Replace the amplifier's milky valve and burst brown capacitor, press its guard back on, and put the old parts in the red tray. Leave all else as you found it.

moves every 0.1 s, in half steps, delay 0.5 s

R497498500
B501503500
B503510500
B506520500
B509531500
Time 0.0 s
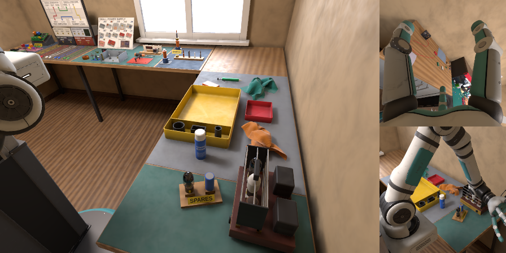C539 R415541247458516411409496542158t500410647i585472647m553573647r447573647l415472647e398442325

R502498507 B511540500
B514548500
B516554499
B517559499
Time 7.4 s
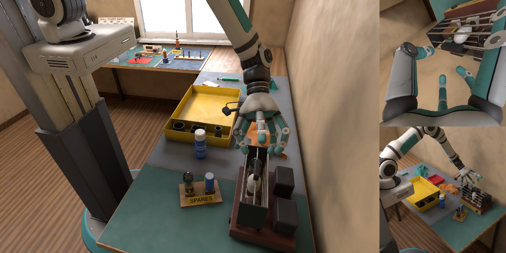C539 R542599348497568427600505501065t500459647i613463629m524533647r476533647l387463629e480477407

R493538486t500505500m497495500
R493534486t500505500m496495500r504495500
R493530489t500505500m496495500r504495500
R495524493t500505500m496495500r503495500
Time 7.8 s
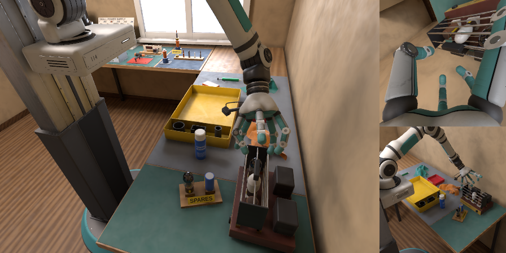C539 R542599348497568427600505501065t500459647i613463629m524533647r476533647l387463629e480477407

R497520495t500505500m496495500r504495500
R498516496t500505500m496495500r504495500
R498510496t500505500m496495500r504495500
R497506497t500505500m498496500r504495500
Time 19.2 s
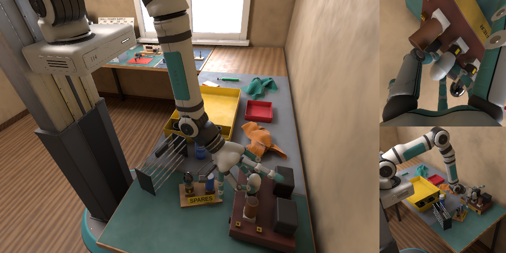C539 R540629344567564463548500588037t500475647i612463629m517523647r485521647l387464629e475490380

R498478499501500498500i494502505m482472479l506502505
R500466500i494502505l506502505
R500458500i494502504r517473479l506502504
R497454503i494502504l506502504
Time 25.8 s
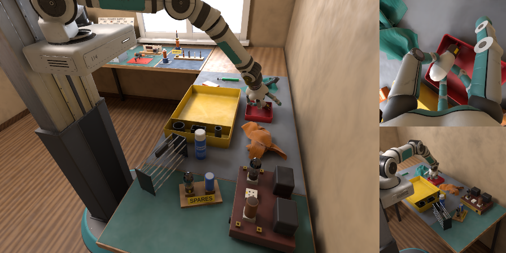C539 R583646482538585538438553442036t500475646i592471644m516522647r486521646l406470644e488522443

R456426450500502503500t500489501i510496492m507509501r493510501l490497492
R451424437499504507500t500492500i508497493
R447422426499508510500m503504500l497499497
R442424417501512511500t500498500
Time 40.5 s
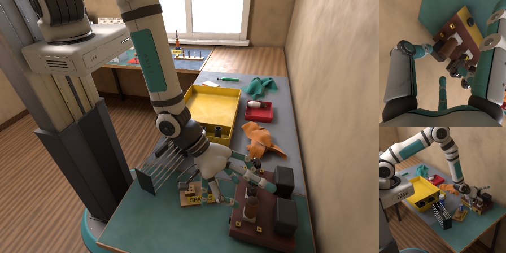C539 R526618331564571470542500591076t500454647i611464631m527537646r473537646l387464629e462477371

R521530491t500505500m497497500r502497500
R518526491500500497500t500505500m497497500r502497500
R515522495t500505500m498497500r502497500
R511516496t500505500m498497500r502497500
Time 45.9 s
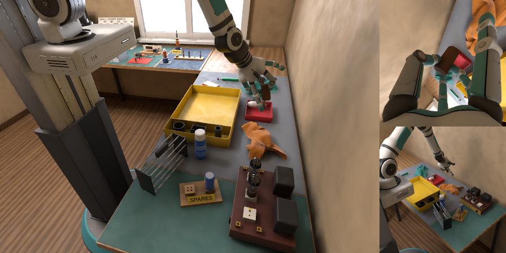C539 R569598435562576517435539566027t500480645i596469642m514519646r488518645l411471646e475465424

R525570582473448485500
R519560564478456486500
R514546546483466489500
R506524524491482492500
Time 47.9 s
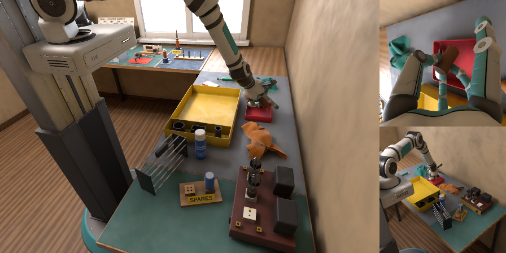C539 R581641475555577532423562485027t500480646i592470645m514519646r488517645l411471645e488510442

hold
hold
hold
hold
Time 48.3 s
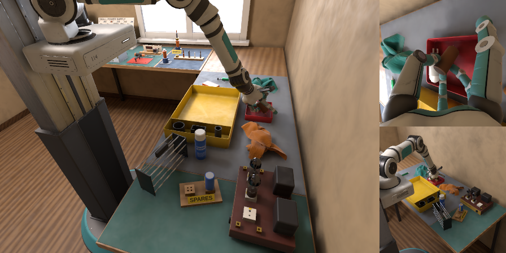C539 R581646475556577532423562485027t500479646i593470644m514519646r488517645l411471645e488514442

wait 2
Rt500515492m494486493r505488494
Rt500501500m499499500r501499500
R496498499t500499500m500501500r500501500
Rm500501500r499501500
Rt500500499m500501499
R497492497t500500499m501500499r499500499
R493470496t500496499i502499499m503503499r497503499l498499499
R488442492t500490500i512496494m506507500r494507500l489496494
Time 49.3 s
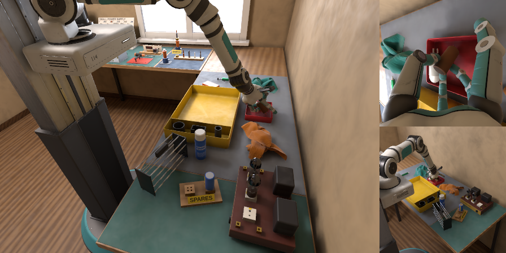C539 R581646475556577532423562485030t500477647i590471645m515519647r488518646l411471645e488514442

R480416480t500488500i513496492m507509500r493510501l487496492
R470402467t500488500i513496492m507510500r492511501l484495490
R460404445503504503500t500489501i511497492m507510501r493510501l486496490
R451414424505508504500t500489500i511496492m506509500r493510500l490497492
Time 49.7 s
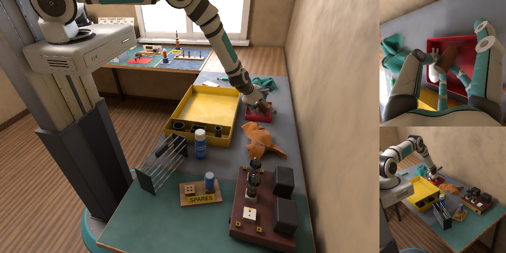C539 R581645475556577532423562485033t500476646i590471645m515521646r487519646l411471645e488511442

R446428409506510505500l494498495
R442440401508510506500t500496500i504498496m502503500r497504500l496499497
R439454396509510508500
R437466392509512508500i503499497
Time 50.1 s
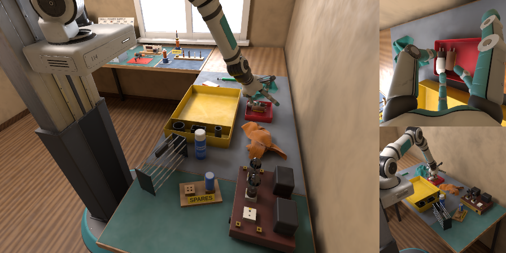C539 R577626469556576532423562485058t500463646i603467637m522530646r479529646l396466636e486490438

R434476389512512508500
R434482389513512506500
R436490387516512506500
R436496387518512507500
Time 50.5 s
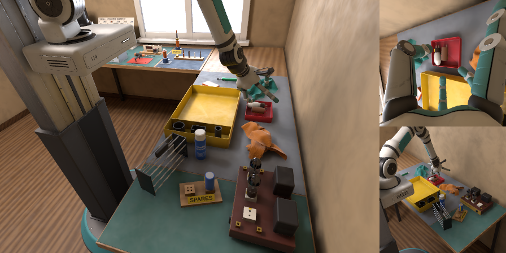C539 R565612450556577532420560494076t500454646i611464631m527537646r473537646l388464629e480473425

R434500386520512507500
R433500388523510507500
R434504389525508508500
R437508389525508508500
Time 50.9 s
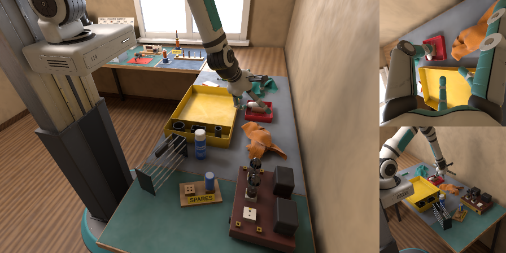C539 R553607429555577533418556506076t500454647i611464631m527538646r473537646l387464629e475467414

R437516389526504509500
R439522390527500512500
R440530394524494515500
R444536400520488517500
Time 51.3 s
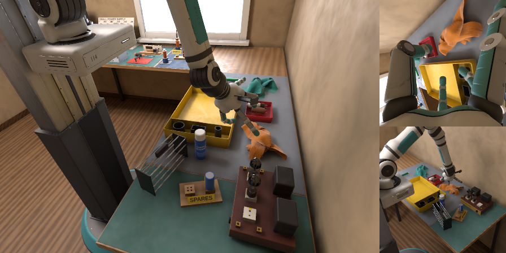C539 R539607404554574540416550521076t500454647i611464630m527538646r473537646l387464629e469466394

R450538410513484519500
R457538424509480521500
R464536435503478524500
R467536440498478527500
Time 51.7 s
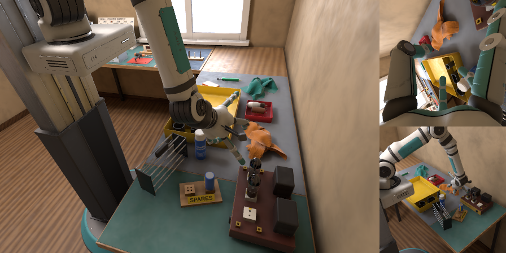C539 R524611377549568555413537533076t500454647i611464630m527538646r473537646l387464629e460478369

R472534447494480529500
R475532458494482526500
R485518477494488516500
hold
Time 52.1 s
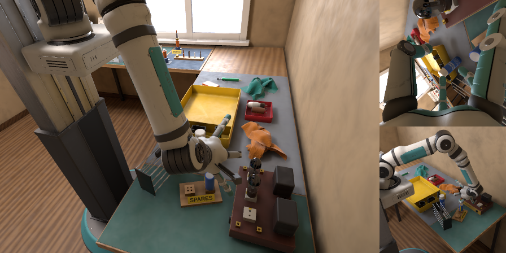C539 R513620358532567567405520525076t500454647i611464630m527538646r473537646l387464629e457493358

hold
R500498503500500500500
hold
hold
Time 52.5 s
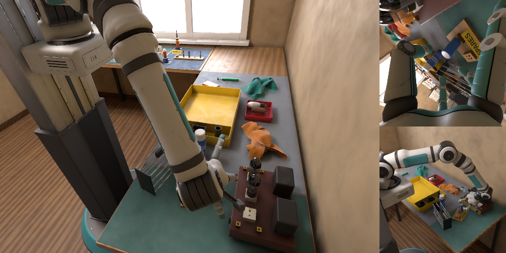C539 R508627348510573568401503512076t500454647i611464630m527538646r473537646l387464629e458503357

hold
hold
R499498504
R500498506
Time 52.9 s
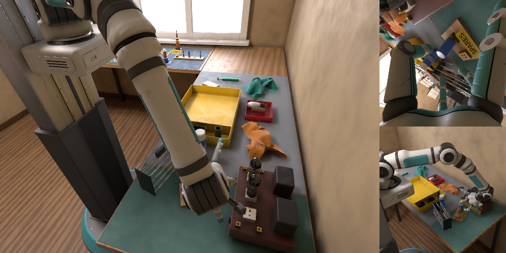C539 R507627347507574567400500510076t500454647i611464630m527538646r473537646l387464629e459505357

hold
hold
hold
R500512513t500504500i501500499m498497500r502497500
R502526523t500505500m497496500r503496500
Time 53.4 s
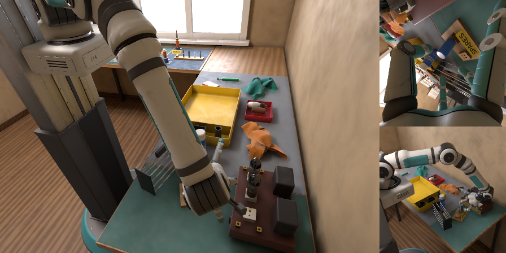C539 R507627347507574567400500510076t500454647i611464630m527538646r473537646l387464629e459505357

R504530527t500505500
R503528524t500505500m497496500r503496500
R500526521t500505500m497496500r503496500
R500522518t500505500r503496500
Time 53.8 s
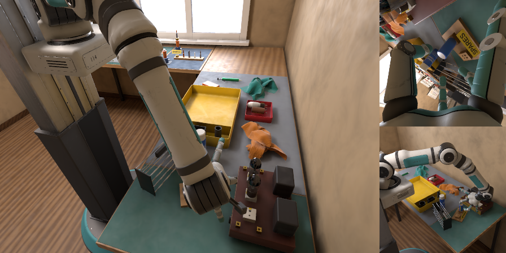C539 R508628348507574567400500510075t500455647i611464630m527537646r473537646l387464629e459505357

R500518516t500505500m497496500r503496500
R500514513t500505500m497496500r503496500
R499508507t500505500r503496500
R499504504t500505500m497496500r503496500
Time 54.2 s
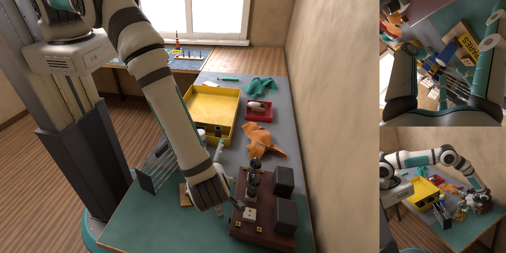C539 R508635354507574567400500510063t500461647i610464632m524532646r477532646l387464629e461509358

Rt500505500m497496500r503496500
Rt500505500r503496500
R499498502t500505500m497496500r503496500
Rt500505500m497496500r503496500
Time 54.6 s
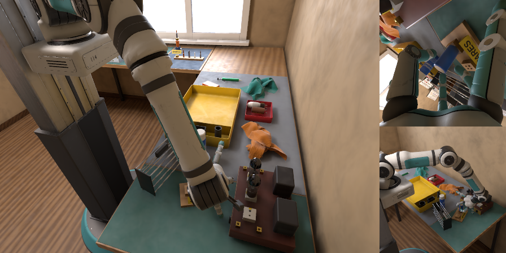C539 R509639356507574567400500510053t500467647i610464632m521529646r480528646l387464629e462511359

Rt500505500m497496500r503496500
Rt500505500m497496500r503496500
Rt500505500m497496500r503496500
Rt500500499m497496500r500500499
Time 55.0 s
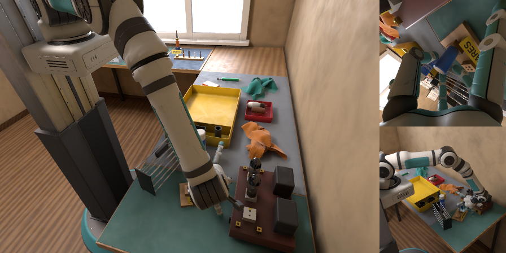C539 R509639356507574567400500510040t500474647i610464632m518524646r484523647l387464629e462511359

Rt500514492i501500499m493490494r508489493l501500501
Rt500528481i498501501m486480485r515478484l504501503
Rt500533477i495502504m483477481r518475482l506502506
Ri494502505r516477483l506502505
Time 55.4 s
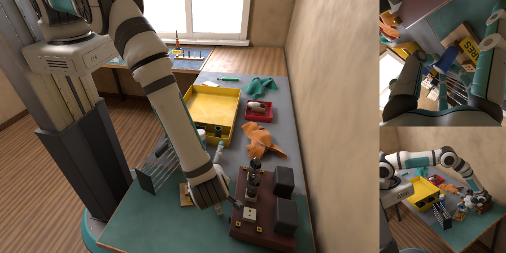C539 R509639356507574567400500510032t500478647i610464632m515521647r486520647l387464629e462511359

R497496503i496501503m484476481r516476482l506502505
R497482503t500532477i498500502m483475481r516475482l506502505
R500464500t500532476m483475480r516475481l506502505
R505446494i499500500r516474481l506502504
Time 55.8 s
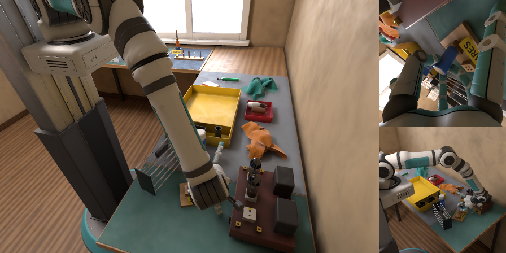C539 R509639356507574567400500510028t500480646i606466635m513519646r487518646l391465632e462511359

R510436488500504500500t500533475i499501501m483474479r517474480l504501502
R518444476502522494500t500534474i497501502m482473478r517473479
R526460467506540487500i496501502l504501502
R522478468510556482500i499500501l506502504
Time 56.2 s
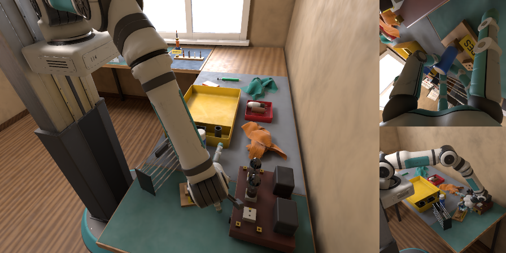C539 R509637356507574567400500510027t500480646i600467640m513519646r488519645l396467637e462510359

R518486476511568483500i499501501l507502504
R513492482512574489500i498501501
R511494483511574493500i499500500l502500501
R514494486508574499500i501500499l502501501
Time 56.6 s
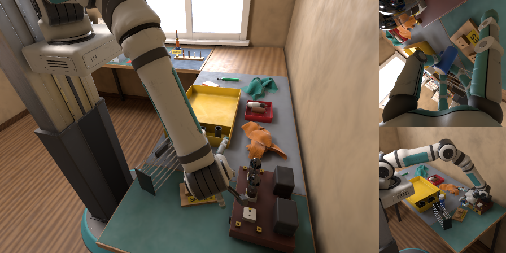C539 R513624351521572566403504525027t500480645i597468641m513519646r488519645l402468640e459499358

R516494485505574504500i499500500m482472478
R514494486503570508500i497501502m482472477
R516494487501568511500
R520492486500566513500i496501502l501500500
